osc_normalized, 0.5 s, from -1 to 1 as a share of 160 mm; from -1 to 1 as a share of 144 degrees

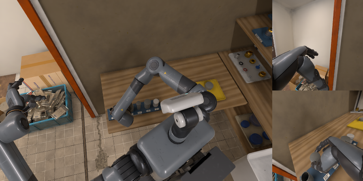R 479 17 134, 66 24 -71, 22 -97 -12, 18, tips 18 22 124, 26 69 124, 6 45 64, -14 42 57. L 566 372 571, 51 -53 -67, -86 -37 -36, 96, tips 17 13 122, 29 -106 123, 6 -107 125, -18 -107 121. Camera -19 228 1208, 42 -29 -86, -59 -80 -2

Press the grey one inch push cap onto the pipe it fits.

[0.030, 0.100, -0.008, 0.000, 0.000, 0.000, 0.93, -0.007, 0.001, 0.002, 0.000, 0.000, 0.006, 0.000, 0.000, 0.000, 0.000, 0.000, 0.000, 0.000, 0.000, 0.000, 0.000, 0.000, 0.000, -1.00, 0.000, 0.000, 0.000, 0.000, 0.000, 0.000, 0.000, 0.000, 0.000, 0.000, 0.000, 0.000]
